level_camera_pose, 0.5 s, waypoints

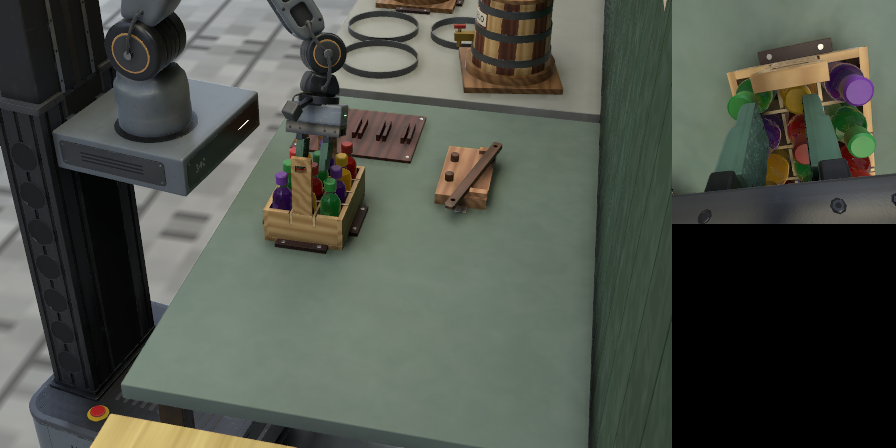R -45 842 1434, -10 92 -38, -97 0 25, 28. Base. Camera 993, 0 56 83, 100 1 0
R489711608490592462403500525028 B500500500

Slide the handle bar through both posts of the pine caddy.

R515713613492598481407500536032
